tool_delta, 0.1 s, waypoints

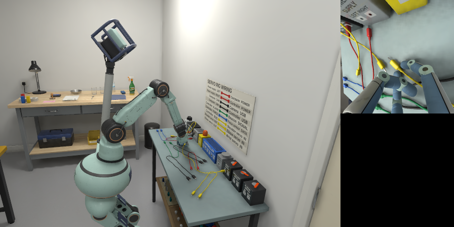R 135 775 1552, 20 81 55, -27 59 -76, 26, tips 0 29 102, 15 9 147, -15 9 147. Base. Camera 795, 1 32 95, 100 -3 0

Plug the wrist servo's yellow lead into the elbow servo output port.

R500503503500500500501t500500499i500500500m501501500 B500500500
